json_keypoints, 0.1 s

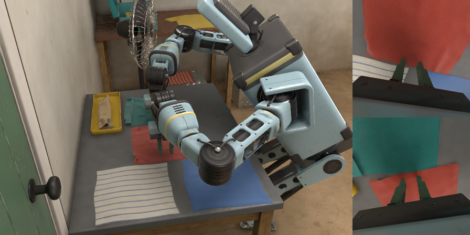R 516 37 793, -1 0 -100, -98 -21 1, 28. L 475 241 794, 0 1 -100, -98 -21 0, 29. Base. Camera 382 1228 1554, 4 -85 -53, -100 -4 -2
{"right": {"points": [516.2, 37.0, 913.4, 538.8, 41.9, 793.3, 492.2, 31.9, 793.5]}, "left": {"points": [474.5, 240.4, 914.0, 450.7, 236.1, 794.0, 498.5, 246.5, 794.1]}, "base": [0.0, 0.0, 0.000]}

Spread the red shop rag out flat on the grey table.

{"right": {"points": [516.2, 36.9, 900.4, 538.8, 41.9, 780.3, 492.2, 31.8, 780.5]}, "left": {"points": [474.5, 240.5, 901.0, 450.7, 236.1, 781.0, 498.5, 246.5, 781.1]}, "base": [-0.1, 0.0, 0.000]}
